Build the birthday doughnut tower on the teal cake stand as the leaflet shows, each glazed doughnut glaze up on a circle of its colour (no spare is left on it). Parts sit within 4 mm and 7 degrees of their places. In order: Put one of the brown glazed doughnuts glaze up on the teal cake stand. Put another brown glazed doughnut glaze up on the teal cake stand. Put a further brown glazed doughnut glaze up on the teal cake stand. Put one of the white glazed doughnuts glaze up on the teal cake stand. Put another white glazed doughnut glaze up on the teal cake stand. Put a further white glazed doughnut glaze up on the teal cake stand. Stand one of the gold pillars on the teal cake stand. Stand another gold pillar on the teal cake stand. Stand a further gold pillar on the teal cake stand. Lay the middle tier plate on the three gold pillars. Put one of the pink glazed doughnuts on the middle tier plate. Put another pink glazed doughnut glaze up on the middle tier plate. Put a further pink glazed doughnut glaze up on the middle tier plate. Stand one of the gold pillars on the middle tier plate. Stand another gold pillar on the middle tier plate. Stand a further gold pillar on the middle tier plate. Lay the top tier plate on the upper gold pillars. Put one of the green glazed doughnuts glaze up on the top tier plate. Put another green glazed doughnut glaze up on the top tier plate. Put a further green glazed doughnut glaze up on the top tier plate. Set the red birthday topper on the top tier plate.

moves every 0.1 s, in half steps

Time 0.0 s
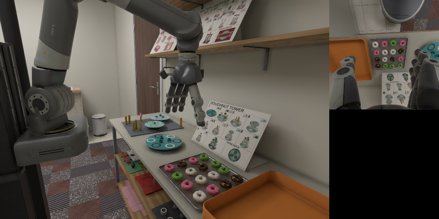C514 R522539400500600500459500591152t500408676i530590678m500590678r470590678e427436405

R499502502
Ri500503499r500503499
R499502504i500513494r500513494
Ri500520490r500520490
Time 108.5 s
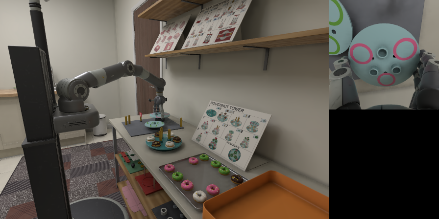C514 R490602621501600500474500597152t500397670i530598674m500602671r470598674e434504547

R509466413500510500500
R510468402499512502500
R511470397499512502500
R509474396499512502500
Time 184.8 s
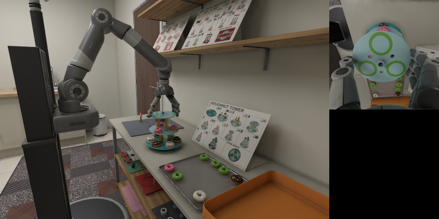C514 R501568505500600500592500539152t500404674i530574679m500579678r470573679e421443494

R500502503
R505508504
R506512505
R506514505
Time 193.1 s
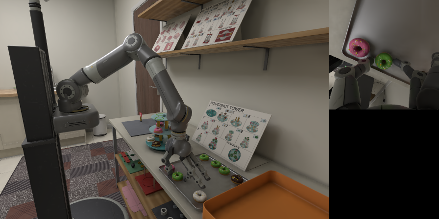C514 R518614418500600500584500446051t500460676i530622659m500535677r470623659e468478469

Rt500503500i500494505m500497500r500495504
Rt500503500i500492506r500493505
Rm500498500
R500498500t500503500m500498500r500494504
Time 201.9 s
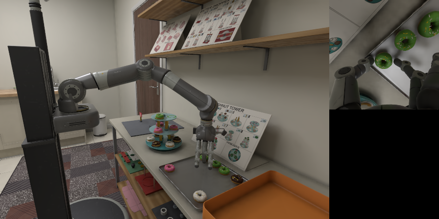C514 R556614459501600500475500403053t500461676i530624657m500537678r470624657e475504498

hold
Rt500505500m500495500
Rt500501500m500499500
Rt500503499i500497503m500495499r500497503
Rt500503499i500493506r500495504
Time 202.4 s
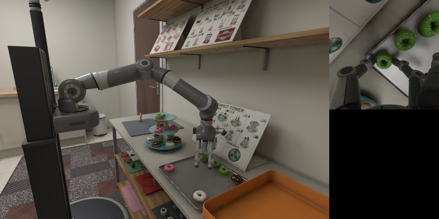C514 R556614459501600500475500403043t500465676i530624657m500532678r470624657e475504498

Rr500494505
Ri500494505m500497500r500493506
Rt500502500i500494504r500494505
R500500500r500493505
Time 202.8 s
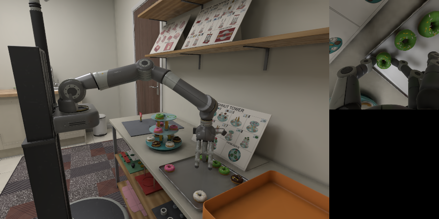C514 R556614459501600500475500403038t500467675i530616664m500528678r470617664e475504498

R500486500t500502500i500496503m500497499
R499470502t500502500i500497502r500496503
R493454510500498500500t500502500
R484442518500496500500t500502500e474454523
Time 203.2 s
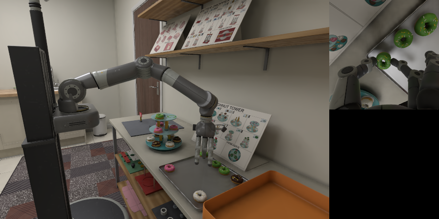C514 R555608460501600500476500403035t500469675i530611667m500527677r470611667e473500499

R470430530500490500500m500498500
R459424544500484500500t500502500
R454424550499480502500
R451426553499478502500t500501500i500501499r500501499
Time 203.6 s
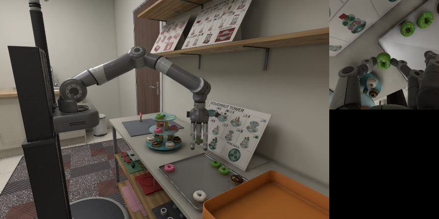C514 R547591468502600500486500401034t500470675i530611668m500527677r470611668e463485507

R448428554500480503500i500503498m500499500r500503498
R447430555500480503500i500505497r500505496
R446432557500480503500i500505496m500500501r500505496
R445434558500480503500i500505497r500505496
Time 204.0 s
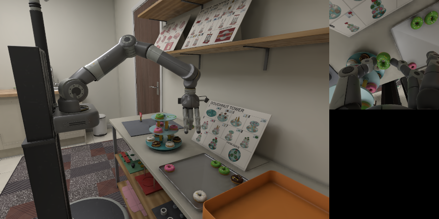C514 R535575480502600500502500400034t500470675i530615665m500527678r470615665e448470512

R445436558499478502500i500504497r500505497
R444438560499478502500i500503497r500504497e427450512
R441444563500480503500i500503497
R441452563499480504500r500502499
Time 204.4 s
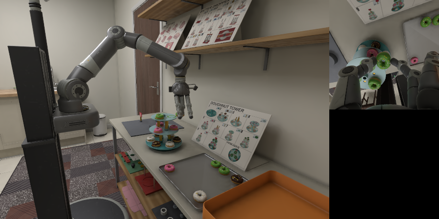C514 R523561494502600501518500402035t500470675i530616664m500528678r470619661e432458514

R447470555499484504500i500507494
R456490547499490502500r500502499
R473510532499494502500
R486522515
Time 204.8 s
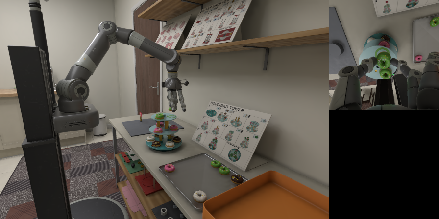C514 R513558504501600500526499404034t500470675i530619662m500528678r470622660e422453515

R496518505r500501499
R499508502502500501500
hold
hold
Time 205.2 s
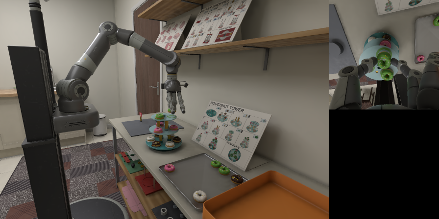C514 R513560505501600500527500404034t500470675i530620662m500528678r470621661e422454516

R500510500
R500520500
R500526500
R500528500
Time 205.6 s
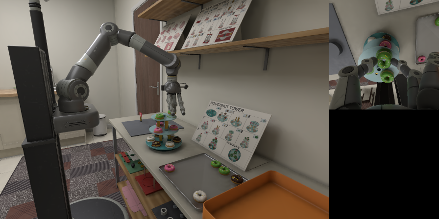C514 R513563505500600500527500404034t500470675i530620662m500528678r470621661e423455517

R500524500
R501520498
R500512500
hold
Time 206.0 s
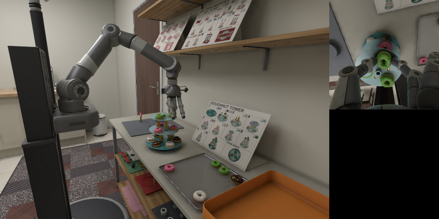C514 R513567504500600500527500404034t500470675i530620662m500528678r470621661e425456518

hold
hold
Ri500505496r500503497
Rt500497501m500502500
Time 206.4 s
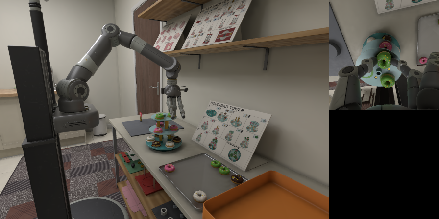C514 R513567505500600500527500404035t500470675i530622660m500528678r470621661e425456518

Rt500492501m500508500r500504496
Rt500489501i500502498m500511500
Rt500491500m500510500r500503497
hold
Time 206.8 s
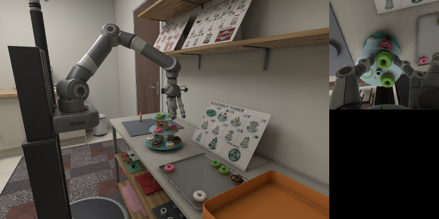C514 R513567505500600500527500404055t500460676i530624657m500538679r470620662e425456517

hold
Rr500503497
R500500500r500503497
R500488500r500506494
R501474498
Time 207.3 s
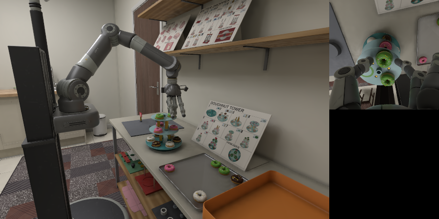C514 R513565505501600501527500404058t500459676i530624657m500540679r470618663e424455517

R510472493
R524480488
R547496475499504502500
R567512458500508500500
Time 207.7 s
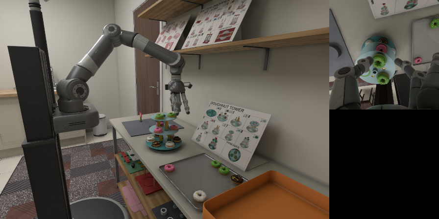C514 R518561502500600500525500403058t500458676i530624657m500540679r470619662e428456516

R577526446500512500500
R579532440500516500500
R577536436501516498500
R575540432501516498500e574554476
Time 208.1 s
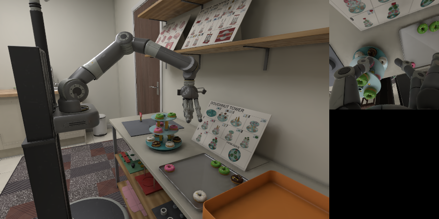C514 R535567489499600500515500401058t500458676i530624657m500540679r470619662e445467512

R572542427500518497500
R568544428500516497500
R563544425501516498500
R560546422501518498500
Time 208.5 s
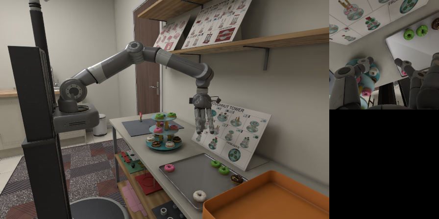C514 R550576473499600500503500400058t500458676i530624657m500540679r470619662e462481504

R557548420500516497500
R552548419500516497500
R549548417501516496500
R546550414501516496500
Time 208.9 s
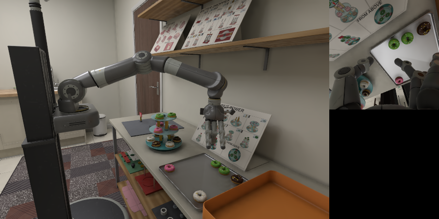C514 R563588453499600500489500401058t500458676i530624657m500540679r470619662e474495490

R542552413500518497500
R538554415500516497500
R531554420500514497500
R523550427500512497500
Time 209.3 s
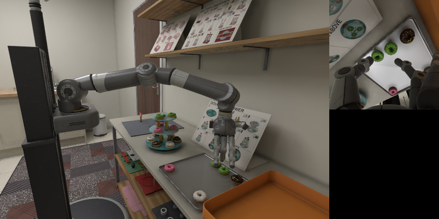C514 R570598436499600500478500402058t500458676i530624657m500540679r470619662e481510473

R516542449
R510532470
R504518488
hold
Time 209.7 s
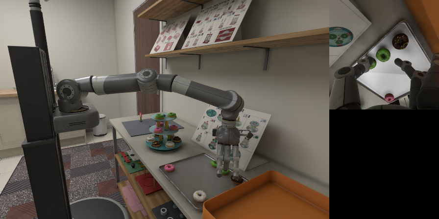C514 R572605429500600500476500403058t500458676i530624657m500540679r470619662e482518465

hold
hold
hold
R502512501500502500500t500502499i500499501m500496499r500505495
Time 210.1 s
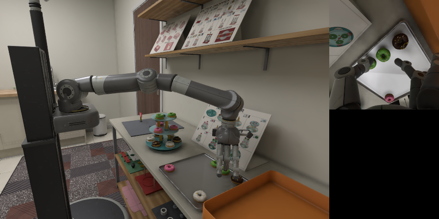C514 R572605429500600500476500403058t500459676i530624657m500540679r470619662e482517465

R502524501t500504499i500495505m500494499r500503498
R502534501t500502499i500499500m500497499r500506495
R502538501t500500501i500501499m500501500r500505496
R500534500t500499501i500504496r500504496
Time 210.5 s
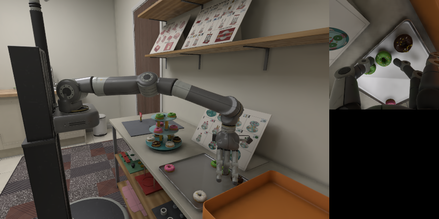C514 R573611429500600500475500403052t500461675i530620661m500536678r470623659e483522464

R500526500i500505496
R500516500i500505496
hold
R500502500i500501499
Ri500501499
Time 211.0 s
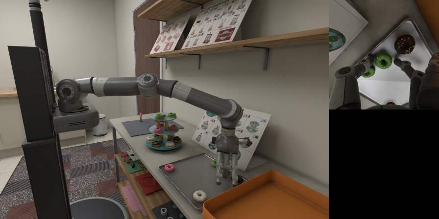C514 R573614429500600500475500403054t500460676i530624658m500537678r470625656e483523464

Rt500505499i500501499m500496500
hold
Rt500505500m500496500
Rt500504500m500496500
Rt500504500m500496500
Rt500502500i500501499r500499501
Rt500503499i500498501m500496499r500494505
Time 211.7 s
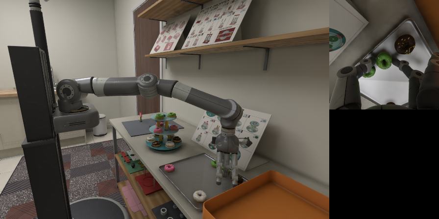C514 R573614429500600500475500403042t500466676i530623659m500532678r470625657e483523464

Ri500497503m500496499r500493506
Ri500497503r500492506
Rt500502500i500499501r500493505
R500500500t500502500i500498501r500493505
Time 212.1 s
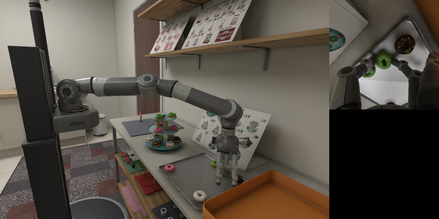C514 R573614429500600500475500403039t500467675i530618663m500529677r470616663e483523464

R500486500i500499501m500498500
R499468502t500502500r500496503
R490456513500498500500i500497502m500497500e496458532
R479452524500494500500t500502500i500499501e493442552
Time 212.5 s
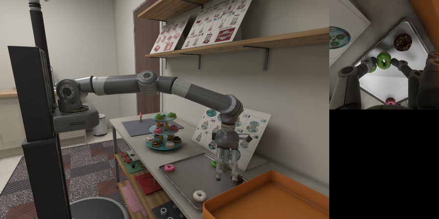C514 R572609429500600500475500403037t500468675i530617663m500528677r470611667e482518467

R467444540500482500500t500502500
R455442549499472502500t500502500i500499500m500497500
R453446552499466502500i500501499m500498500r500501500
R455452551500462503500m500499500r500503498
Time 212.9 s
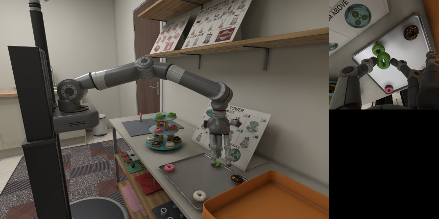C514 R564597438501600500490500400034t500470675i530615665m500527678r470611668e477500482

R454456550500462503500i500500499r500504497
R454458550499462502500i500500499r500505497
R454458550499462502500i500502499r500505496
R455458551500462503500i500504497r500504497
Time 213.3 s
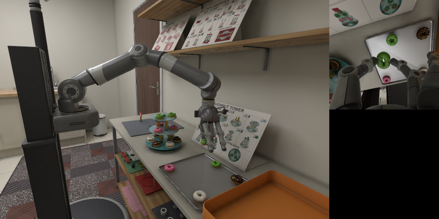C514 R553585451502600500523500403033t500470675i530617663m500527678r470617664e468484491

R455460551500462503500i500503498m500501500r500503497
R454460553500462503500i500503497
R453460555500462503500r500503498
R453462552499462502500e447448523
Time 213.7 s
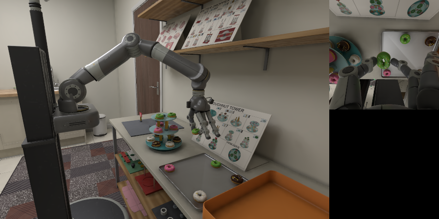C514 R543576462501600501550500414035t500470675i530617664m500528678r470620661e458471496

R453464552499464502500r500501499e447452520
R453464555500464503500r500501499e447452513
R454464553500462503500i500505495
R453466552499462502500
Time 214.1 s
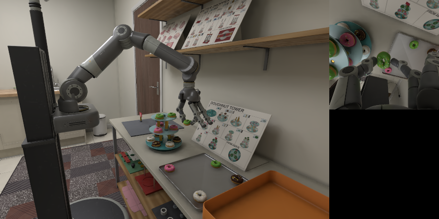C514 R534569472501600501570500429035t500470675i530618663m500528678r470619662e445460500

R451466553499462502500
R452466556500462503500
R452470556500464503500
R450472555499464502500
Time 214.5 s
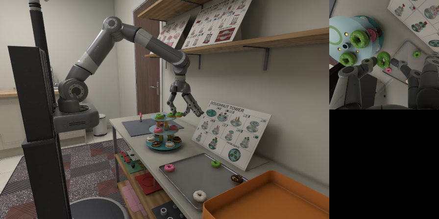C514 R522560486501600500589500455035t500470675i530617663m500528678r470620661e433450499

R450472555499462502500i500506495
R450474555500462503500
R450478558500464503500
R449482559502464501500
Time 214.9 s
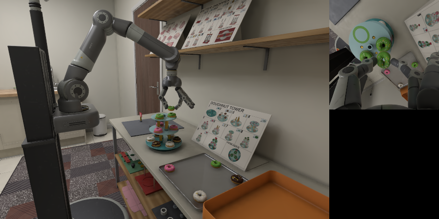C514 R511554499500600500598500483035t500470675i530622659m500528678r470620661e421444496

R446488560500462500500
R446496560499464502500
R449516557500470503500
R457534550500476503500
